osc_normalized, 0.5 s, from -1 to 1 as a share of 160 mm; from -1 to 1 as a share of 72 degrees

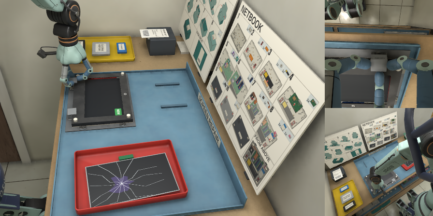R 285 273 35, 2 -1 -100, 57 82 0, 24, tips 0 -25 133, 20 13 132, -10 7 130. Base. Camera 297 -645 662, 25 73 -64, 96 -28 6

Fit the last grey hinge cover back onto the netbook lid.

[0.001, 0.000, -0.033, 0.000, 0.000, 0.000, 0.87, 0.000, -0.018, 0.014, 0.013, 0.039, 0.028, 0.000, 0.000, 0.000, 0.000, 0.000, 0.000]
